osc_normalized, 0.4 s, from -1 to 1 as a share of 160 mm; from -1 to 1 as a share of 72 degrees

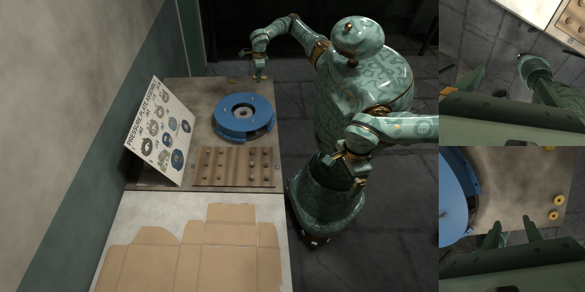R 362 -365 96, 1 0 -100, -12 -99 0, 46. L 284 378 220, 0 0 -100, 0 -100 0, 110. Base. Camera 661 785 925, -3 -66 -75, -99 14 -8

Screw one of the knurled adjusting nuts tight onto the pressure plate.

[-0.274, -0.464, -0.145, -0.005, 0.005, 0.135, 0.16, -0.002, -0.001, 0.001, 0.000, 0.000, 0.000, -1.00, 0.000, 0.000, 0.000]
